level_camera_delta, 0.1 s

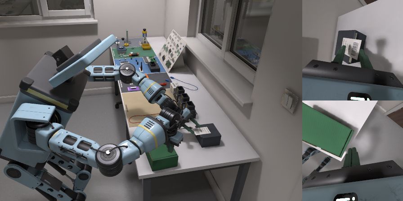R 103 845 921, 8 99 12, 83 0 -56, 0. L 263 905 1163, 77 61 -20, -63 76 -12, 42. Base. Camera 1746, 1 53 85, 100 -1 0

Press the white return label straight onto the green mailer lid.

R500500500500500500505 L498498500500500500494 B500500500
